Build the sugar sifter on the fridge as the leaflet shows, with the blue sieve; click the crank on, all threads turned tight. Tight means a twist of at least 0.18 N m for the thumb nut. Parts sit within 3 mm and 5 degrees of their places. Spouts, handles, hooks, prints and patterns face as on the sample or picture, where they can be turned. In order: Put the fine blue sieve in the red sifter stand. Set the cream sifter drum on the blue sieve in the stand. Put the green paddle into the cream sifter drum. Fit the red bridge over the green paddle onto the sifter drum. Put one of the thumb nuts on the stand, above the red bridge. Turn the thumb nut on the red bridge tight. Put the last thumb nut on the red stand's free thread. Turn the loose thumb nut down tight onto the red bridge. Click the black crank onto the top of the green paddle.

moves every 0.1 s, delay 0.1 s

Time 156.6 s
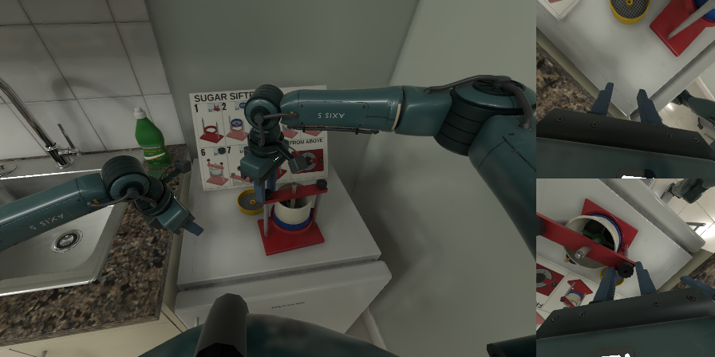C543 R496604346500600500450500413034e567541322 L451620336525594524569500428042e380568275 E492543

hold
hold
hold
R500500500500506500488
R500500500500514500500
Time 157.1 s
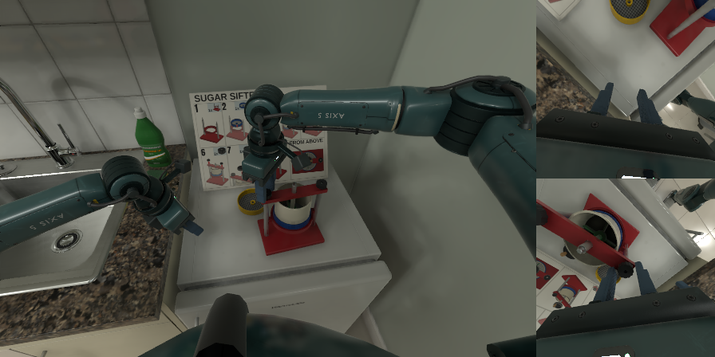C543 R496604346500600500452500412034e567541322 L451620336525594524569500428042e380568275 E492543

R500500500500530500500e499496500
R500500500500545500500
R500500500500551500500
R500500500500552500500
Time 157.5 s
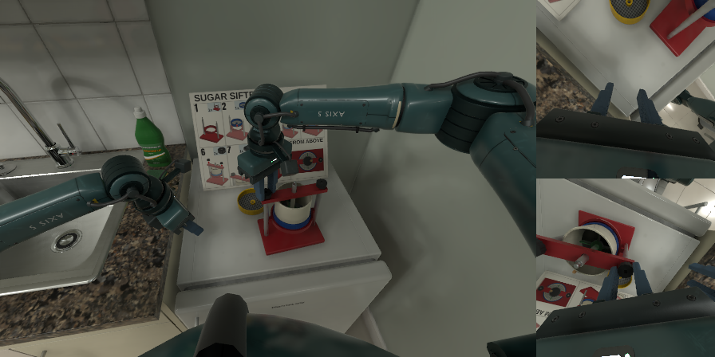C543 R496603346500600500414500449026e567539322 L451620336525594524569500428042e380568275 E492543

R500500500500553500500
R500500500500553500500
R500500500500552501500
R500500500500552501500
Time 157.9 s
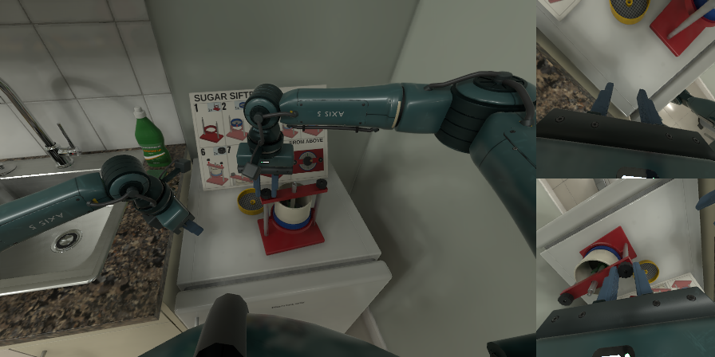C543 R496603346501600500403501526026e567539322 L451620336525594524569500428042e380568275 E492543

R500500500500553500500e499496500
R500500500500553500500
R500500500500553500500
R500500500500553500500
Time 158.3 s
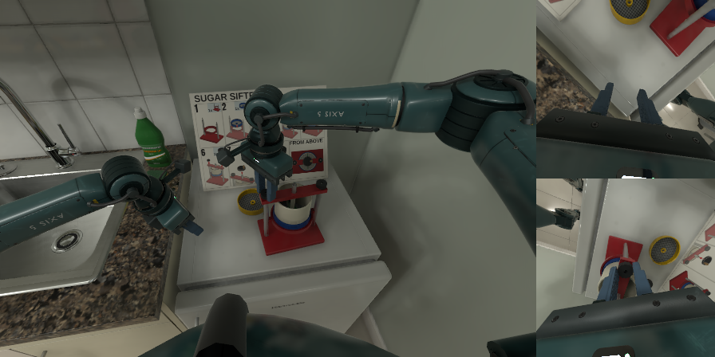C543 R496604346501600500442500582026e566539322 L451620336525594524569500428042e380568275 E492543

R499500500500553501500
R499500500500552501500
R499500500500552500500e498495500
R500500500500553500500
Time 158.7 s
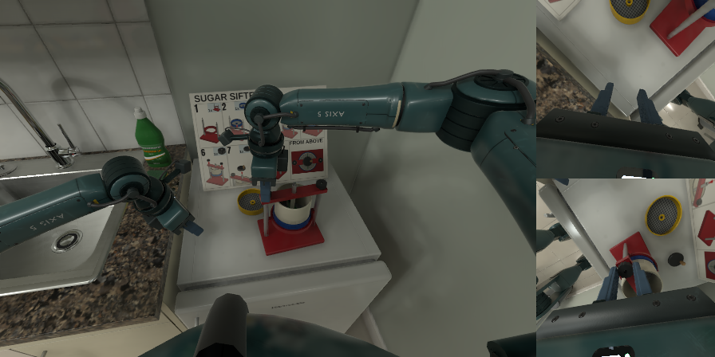C543 R496604346500600500518500598026e567539322 L451620336525594524569500428042e380568275 E492543

R500500500500553500500
R500500500500553500500
R500500500500553500500
R500501500500553500500
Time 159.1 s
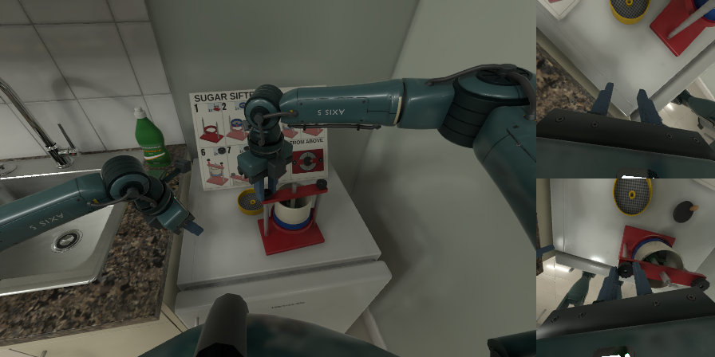C543 R496604346500600500588500547026e566537322 L451620336525594524569500428042e380568275 E492543

R500501500500552500500
R500501501500552500500
R500501501500553500500
R500501500501553500500
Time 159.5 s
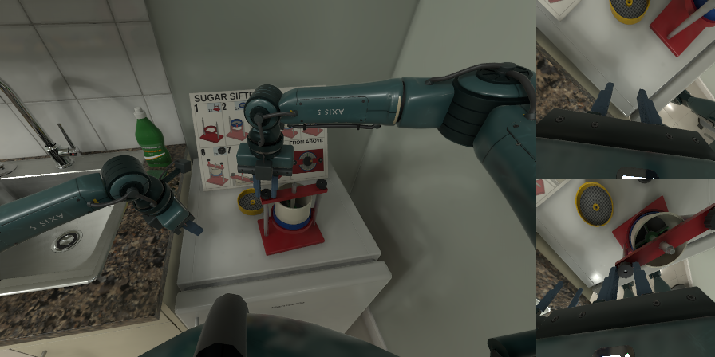C543 R496604346500600500595499469026e566536322 L451620336525594524569500428042e380568275 E492543

R500501500501552500500e501494499
R500501500500550501500
R500501500500541501500
R500501500500529500490
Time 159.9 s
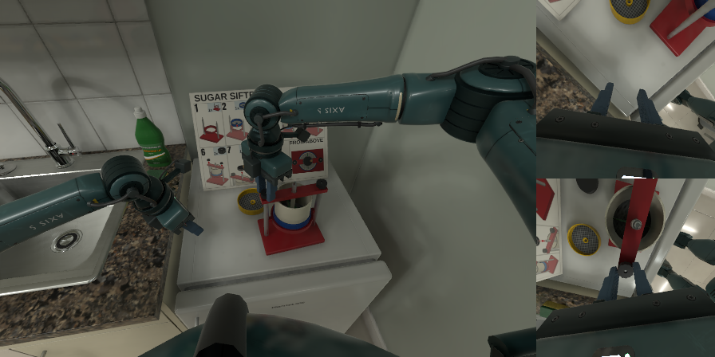C543 R496604346500600500548500412026e566535322 L451620336525594524569500428042e380568275 E492543

R500501500500520500500
R500501500500515500500
R500501500500510500500
R500500500500506500500
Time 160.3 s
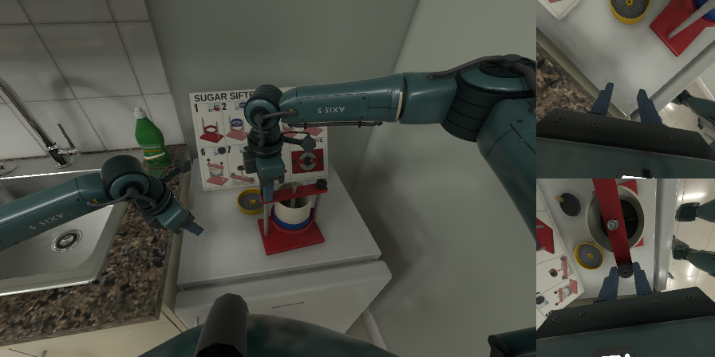C543 R496604346500600500520500402026e566534322 L451620336525594524569500428042e380568275 E492543

R500500500500504500500
R500500500500503500500
R500500500500502500500
hold
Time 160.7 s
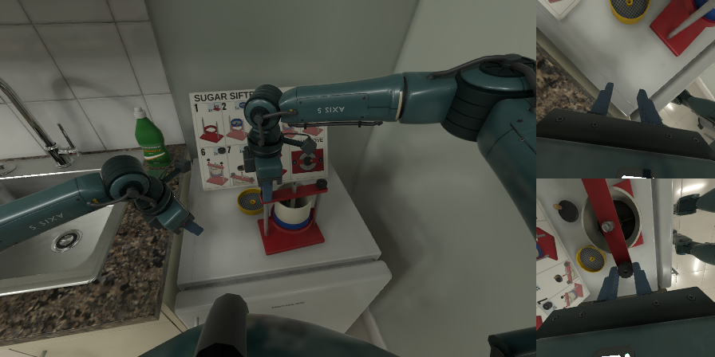C543 R496604346500600500515500401026e566534321 L451620336525594524569500428042e380568275 E492543

hold
R500500500500500500510
R500500500500500500508
hold
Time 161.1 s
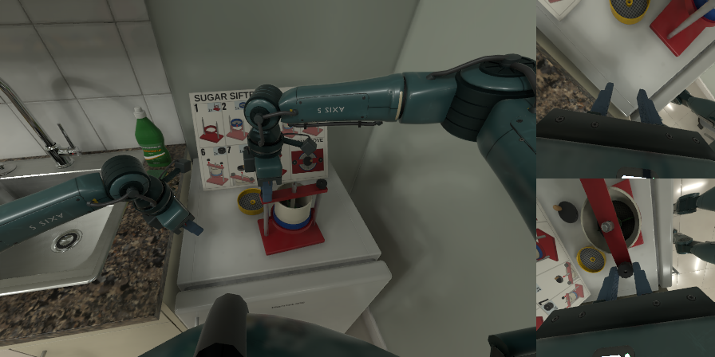C543 R496604346500600500514500401034e566534321 L451620336525594524569500428042e380568275 E492543

hold
R500500500500494500500
R500500500500483500500
R500500500500470500500
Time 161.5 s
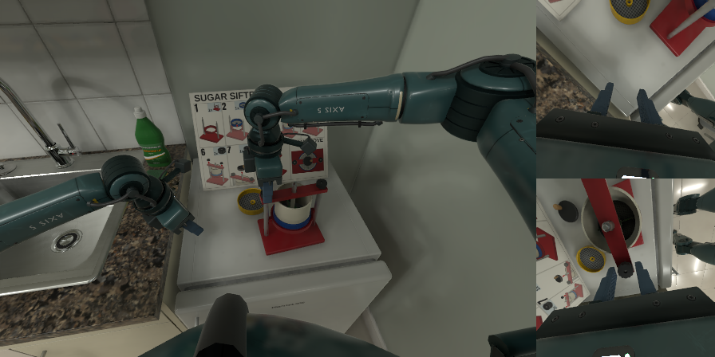C543 R496604346500600500521500402034e566534321 L451620336525594524569500428042e380568275 E492543

R500500500500457500500
R500500500500449500500
R500500501500447500500
R500500501500446499500e499499500
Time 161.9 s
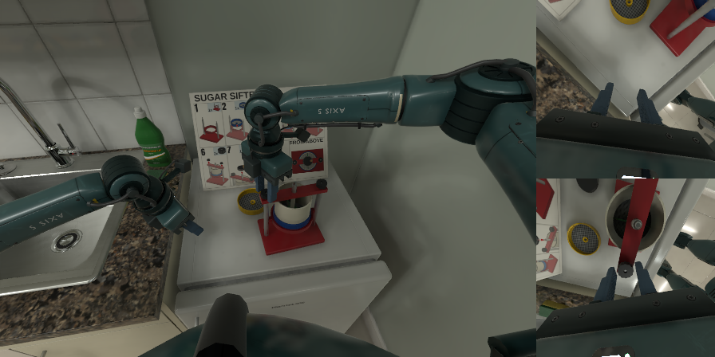C543 R496604346500600500577500436034e566536322 L451620336525594524569500428042e380568275 E492543

R500500500500446499500
R500500499500446500500
R500500500500446500500
R500500500500446500500
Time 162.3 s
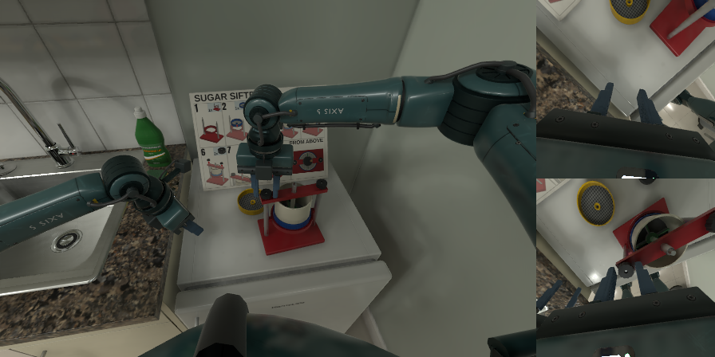C543 R496604346500600500600500502034e566536322 L451620336525594524569500428042e381568275 E492543

R500500500500446500500
R500500500500446500500
R500500500500447500500
R500500500500451500500e499497500
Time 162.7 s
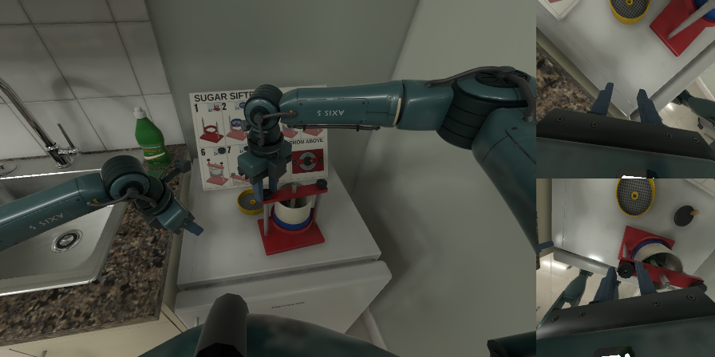C543 R496604346500600500559500581034e566538322 L451620336525594524569500428042e380568275 E492543

R500500500500460500500
R500499500500473500500
R500500500500488500500
hold
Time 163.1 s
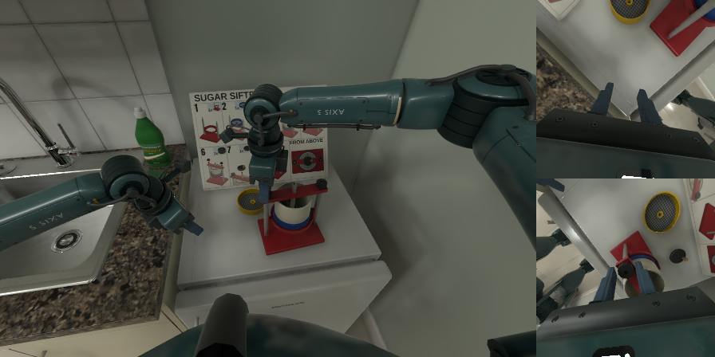C543 R496603346500600500513500599034e566537322 L451620336525594524569500428042e380568275 E492543

hold
hold
R500500500500506500488
R500500500500514500500
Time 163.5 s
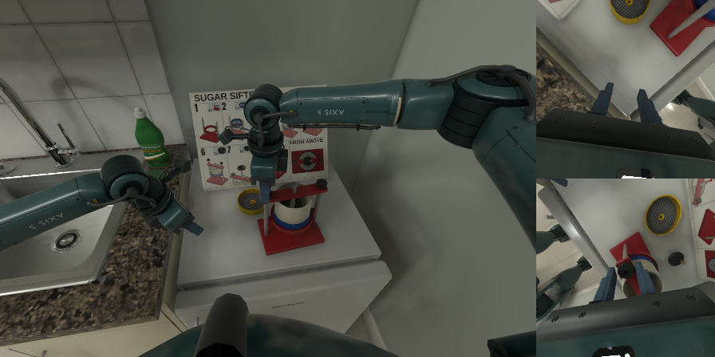C543 R496604346500600500511500599032e566537322 L451620336525594524569500428042e380568275 E492543

R500500500500530500500
R500500500500545500500
R500500500500552500500
R500500500500554500500
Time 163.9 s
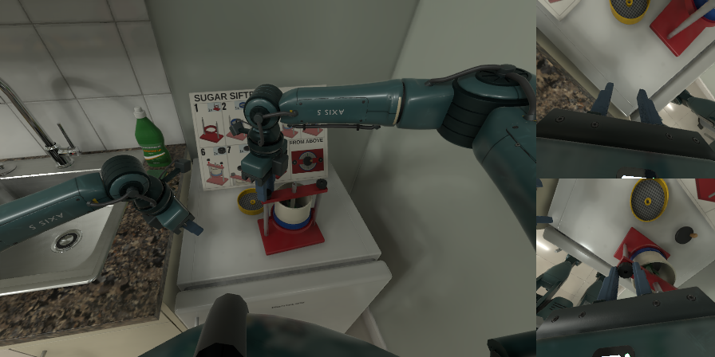C543 R496604346500600500567500574025e566537322 L451620336525594524569500428042e380568275 E492543

R500500500500554500500
R500500500500554500500
R500500500500554500500
R500500500500554500500
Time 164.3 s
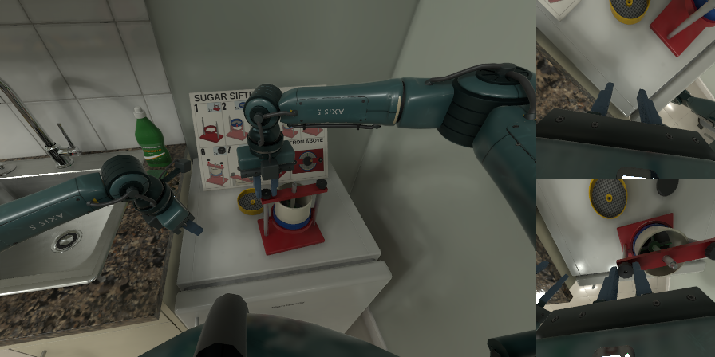C543 R496604346501600500600499502025e566537322 L451620336525594524569500428042e380568275 E492543

R500500500500554500500
R500500500500555500500e501494499
R500500499500554500500
R500500500500552500500
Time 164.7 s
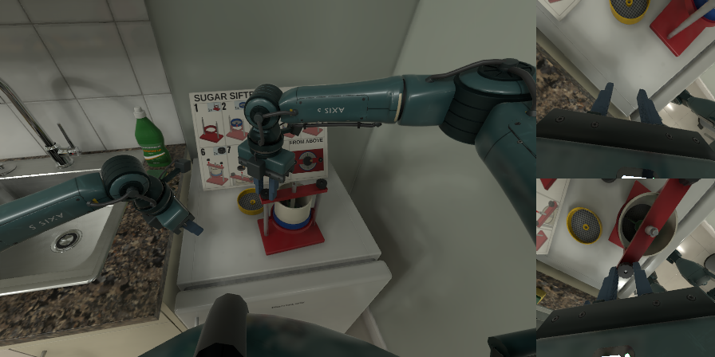C543 R496604346500600500570500429026e566535322 L451620336525594524569500428042e380568275 E492543

R500500500500542500505
R500500500500530500490
R500500500500521500500
R500500500500515500500
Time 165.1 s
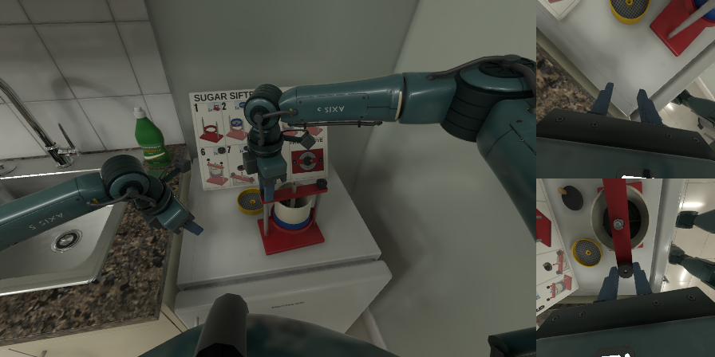C543 R496604346500600500531500405025e566534321 L451620336525594524569500428042e380568275 E492543

R500500500500511500500
R500500500500508500500
R500500500500506500500
R500500500500505500500
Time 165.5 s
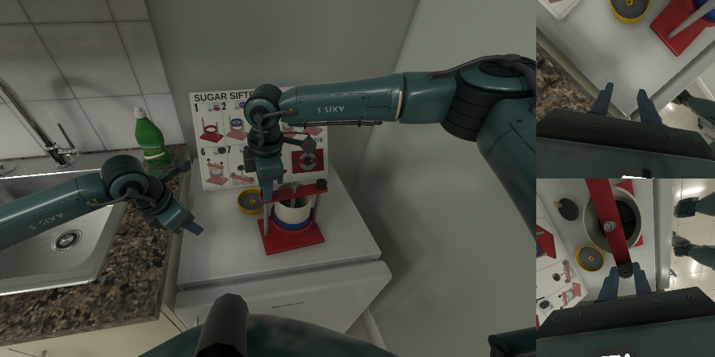C543 R496604346500600500517500401025e566534321 L451620336525594524569500428042e380568275 E492543

hold
hold
R500500500500501500515
hold
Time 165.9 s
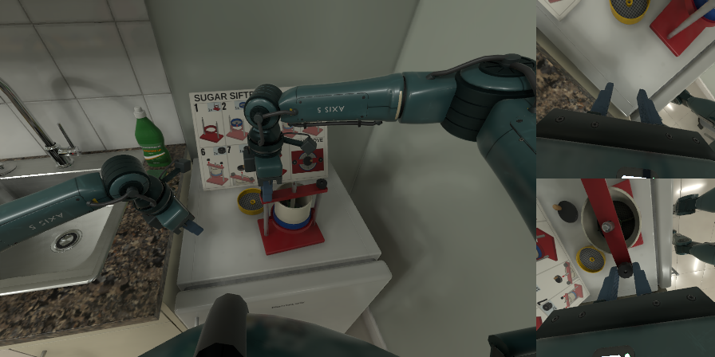C543 R496604346500600500515500401029e566534321 L451620336525594524569500428042e380568275 E492543

hold
hold
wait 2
R500496500
R501491502
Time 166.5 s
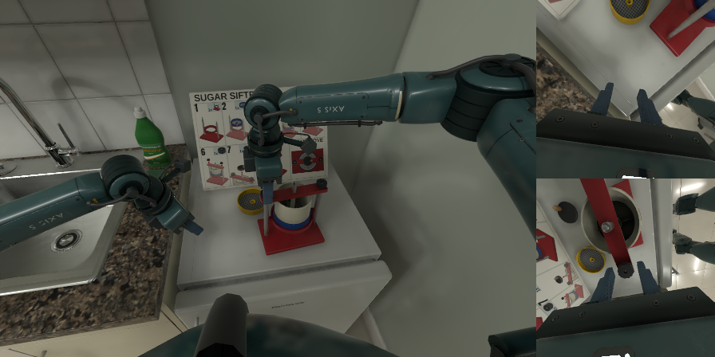C543 R496603346501600500514500401040e566534321 L451620336525594524569500428042e380568275 E492543

R505483507500497500500
R509477515500493500536
R516477525500489500500
R522480534500486500500
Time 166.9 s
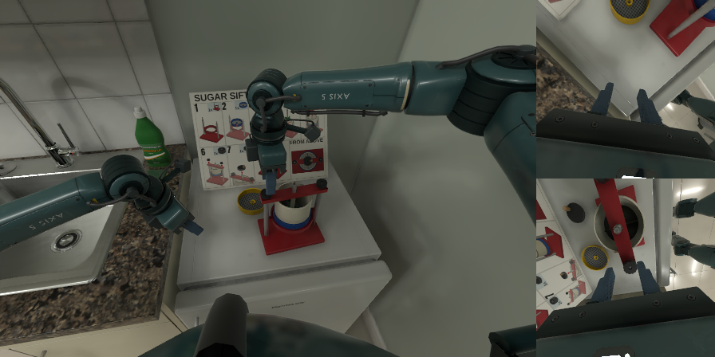C543 R499595350500600500521500402048e568531321 L451620336525594524569500428042e380568275 E492543

R526487540501485500500
R527495542501484500500
R526505540500483500500
R523515535500482500500
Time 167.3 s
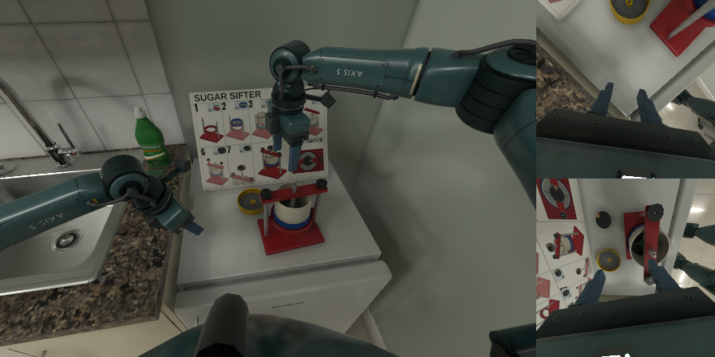C543 R511591368500600500543500410076e569532321 L451620336525594524569500428042e380568275 E492543

R517529527501483500500
R512540520501483500500
R509547515501483500500
R508550514501483499500
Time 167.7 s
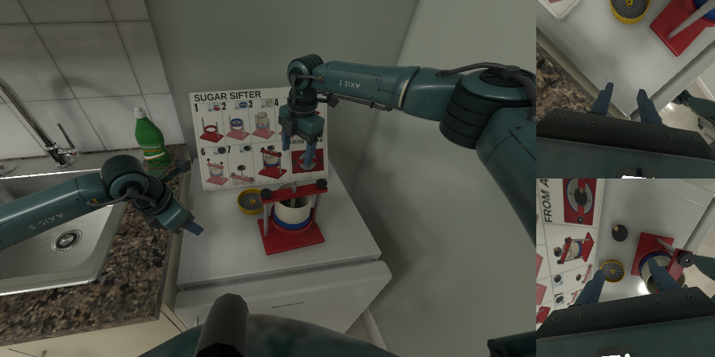C543 R518605378500600500565500424076e566542322 L451620336525594524569500428042e380568275 E492543

R508551513501483500500
R507549512500484500500
R506543510500488500500
R503535507501491500500
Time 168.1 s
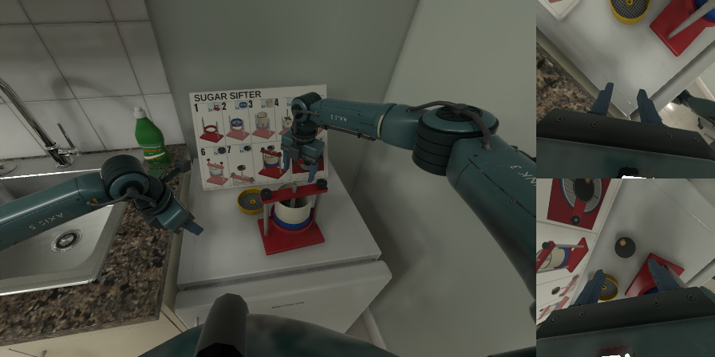C543 R522627383500600499581499442076e559554322 L451620336524594524569500428042e380568275 E492543

R502522504501495500500
R500512501
hold
R500501500
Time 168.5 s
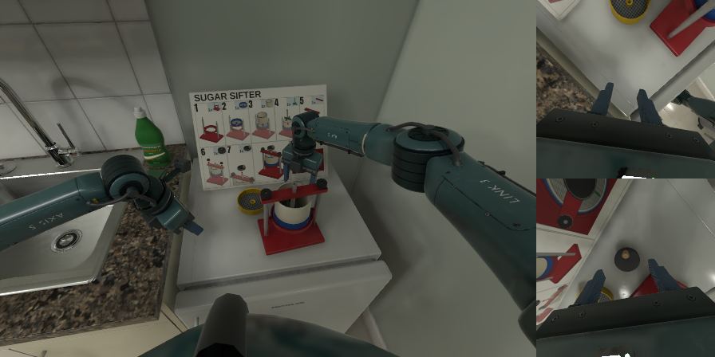C543 R523636385500600500585500447076e556558322 L451620336525594524569500428042e380568275 E492543

hold
hold
R500500500
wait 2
R500507499500499500500
R501514499
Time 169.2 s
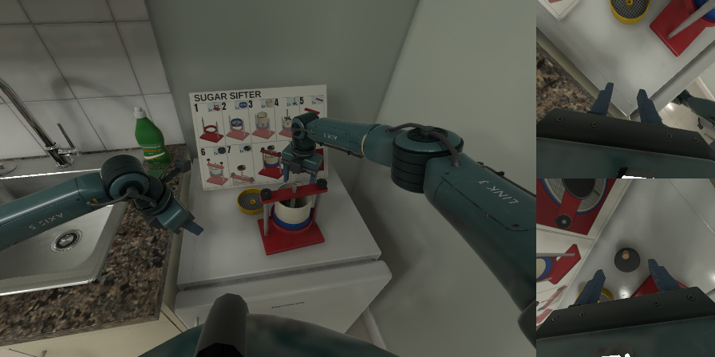C543 R523637385500600500585500448076e556559322 L451620336525594524569500428042e380568275 E492543

R501519499
R501520499
R500518499
R500513500500499500460
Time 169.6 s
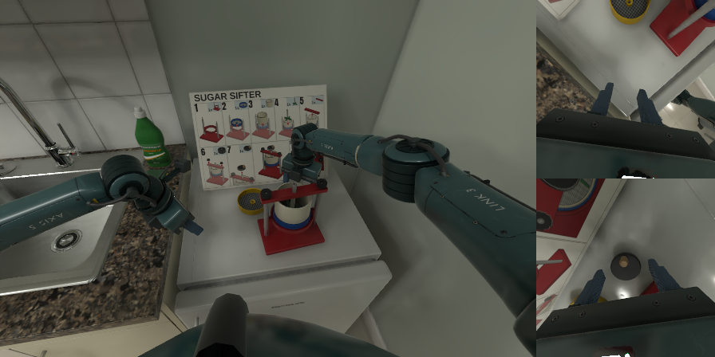C543 R523644384500600500585500448076e554562321 L451620336525594524569500428042e380568275 E492543

R500508500500500500460
R500504501501500500460
R499502500501500500460
R500501500500500500460
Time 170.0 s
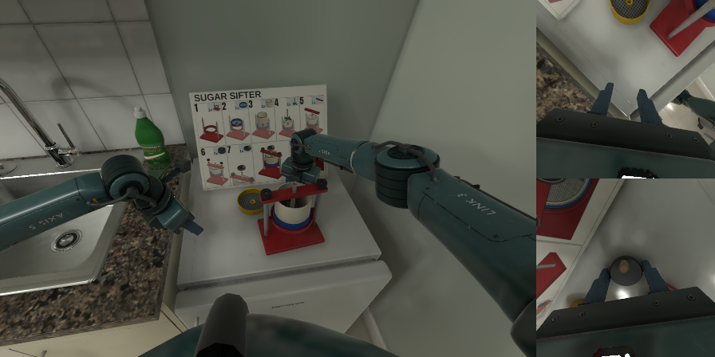C543 R523648384500600501586500448052e552565320 L451620336525594524569500428042e380568275 E492543

R500500500499500500490
R500500500500500500490
R500500500500500500490
hold
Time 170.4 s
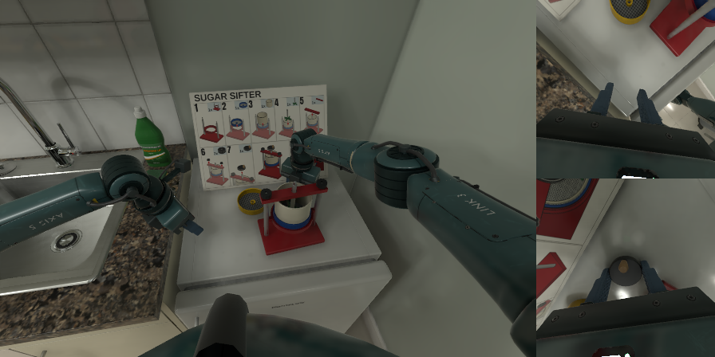C543 R523648384500600500586500448052e551565320 L451620336525594524569500428042e380568275 E492543

hold
hold
hold
R500497500
R500491499
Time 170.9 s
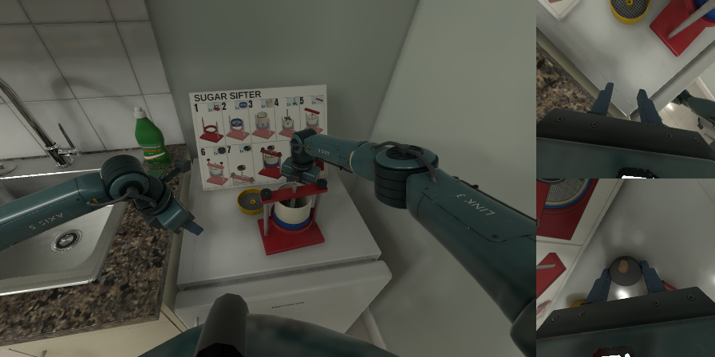C543 R523648384500600500586500448052e551565320 L451620336525594524569500428042e380568275 E492543

R500482498500502500500
R500473496500505500500
R499463492500508500500
R498456489500511500500
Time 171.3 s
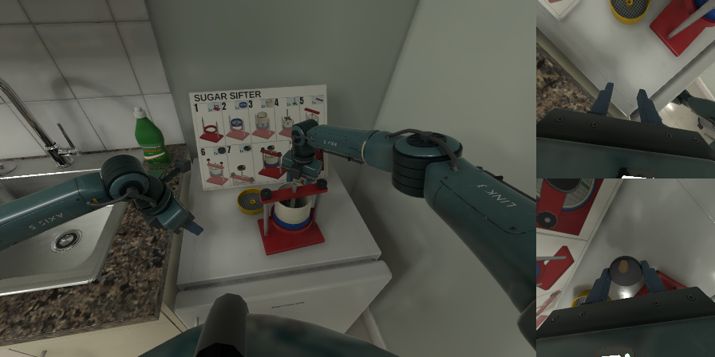C543 R523636382500600501582500442052e560557321 L451620336525594523569500428042e380568275 E492543

R497453487499513500500e523469500
R497452486499514501500e518468501
R497452485499515500500e517471498
R497453484499515500500e514473497
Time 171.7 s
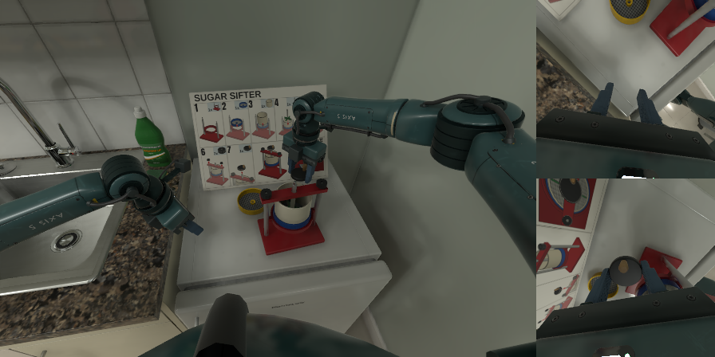C543 R521615377500600501568500426052e570544321 L451620336525594524569500428042e380568275 E492543

R495457479499515500500e515475495
R494462473499515500500
R492468467500515500500
R491474462500515500500
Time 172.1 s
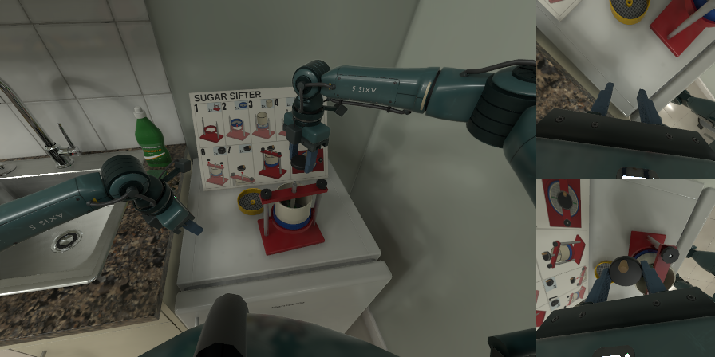C543 R518598365500600501549501413052e577534319 L451620336525594524569500428042e380568275 E492543

R491478462499514500500
R491483465499512500500
R493492474499509500500
R496500484499506500500
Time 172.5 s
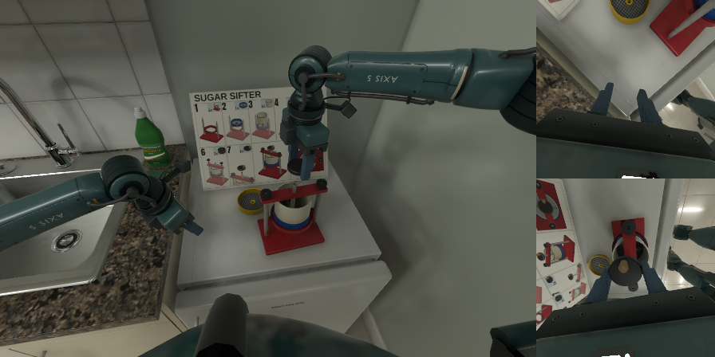C543 R514590351500600501533501405052e581529316 L451620336525594524569500428042e380568275 E492543

R498505493
R499507498
R500505500
hold
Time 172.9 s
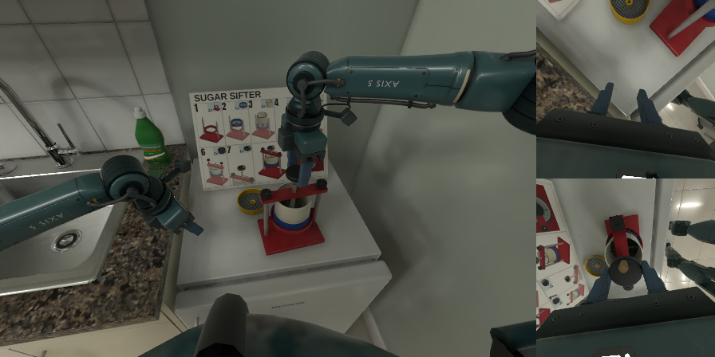C543 R514592349500600500530500405052e581530316 L451620336525594523569500428042e380568275 E492543

hold
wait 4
R499502501
R498505502
R498508503
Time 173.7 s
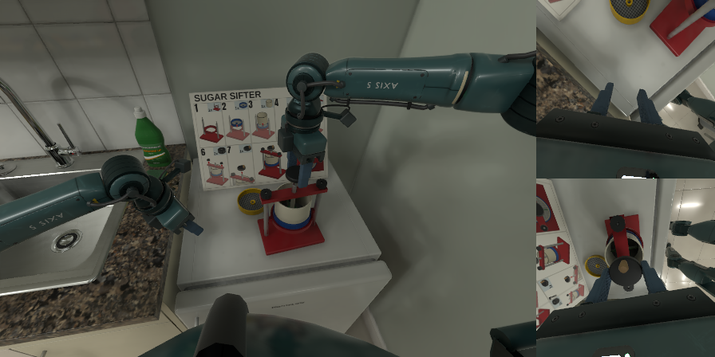C543 R514593349500600500530500405052e581530317 L451620336525594524569500428042e380568275 E492543

R498509503501499500500
R499509501
R500508500
R500508500
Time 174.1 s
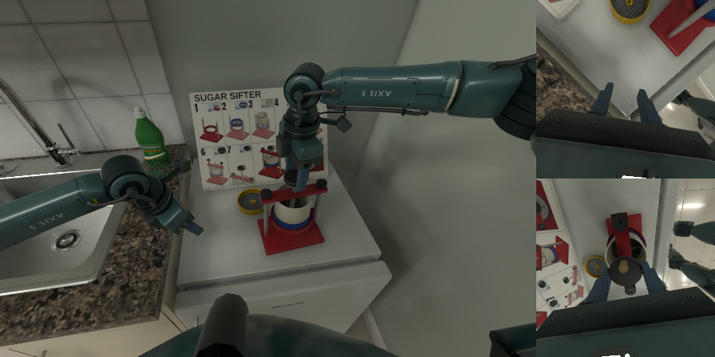C543 R513597350500600501531501405052e580532317 L451620336525594524569500428042e380568275 E492543

R500509500
R500510500
R500512500
R500513500
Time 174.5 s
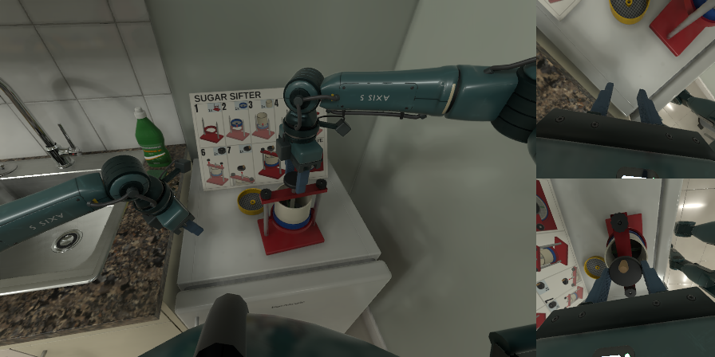C543 R513598350500600501531501405052e580533318 L451620336525594524569500428042e380568275 E492543

R500514500
R500513500
R500510500
R500506500
R500501500
R500498500
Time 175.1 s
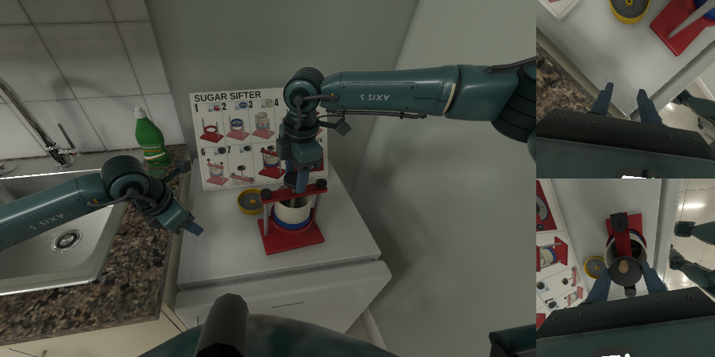C543 R513598350501600501531501405052e580532317 L451620336525594524569500428042e380568275 E492543

R500496500
hold
hold
R500499500
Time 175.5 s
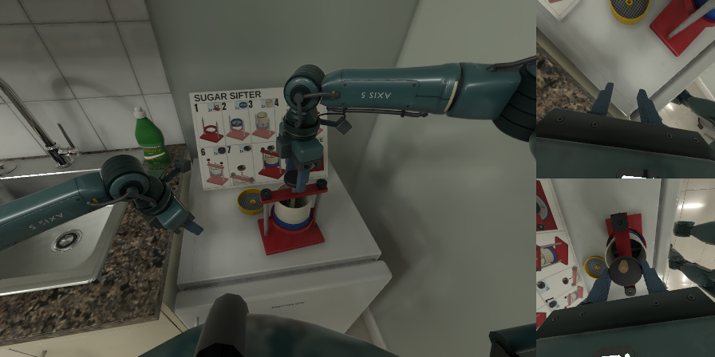C543 R513597350500600501531501405052e580532317 L451620336525594524569500428042e380568275 E492543

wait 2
R500501500
R500502500
R500503500
R500503500
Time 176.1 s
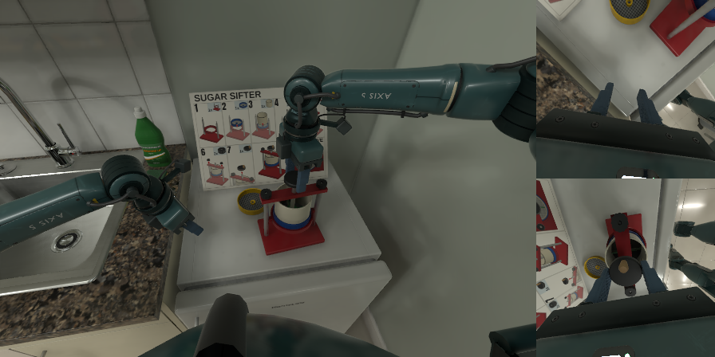C543 R513598350500600501531501405052e580532317 L451620336525594524569500428042e380568275 E492543

hold
hold
R500501500501500500518
hold
hold
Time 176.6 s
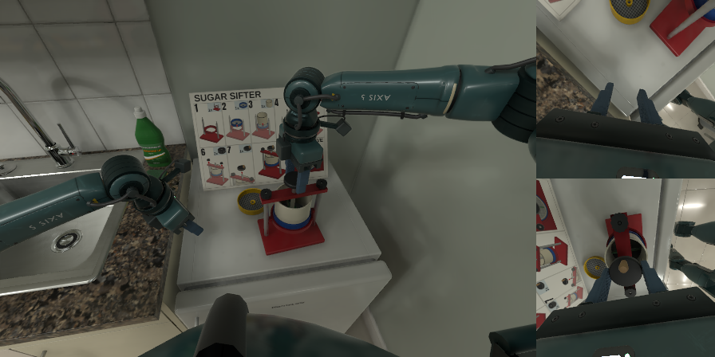C543 R513598350501600502531501405057e580532317 L451620336525594524569500428042e380568275 E492543

hold
hold
hold
R500496500
R501491500
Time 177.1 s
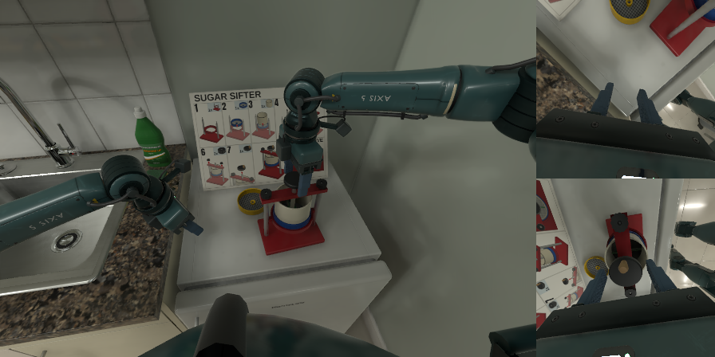C543 R513598350501600502531501405070e580532317 L451620336525594524569500428042e380568275 E492543

R505486502500498499500
R511485504501496498510
R522488509503493497500
R532493513505489495500
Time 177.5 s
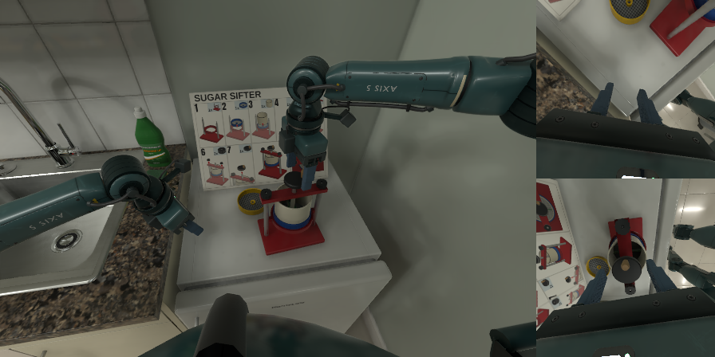C543 R517592351502600503535502406078e584530315 L451620336525594524569500428042e381568275 E492543

R540498516506487494500
R543502517506486493500e522497488
R545503518505486492500
R544502518505486492500
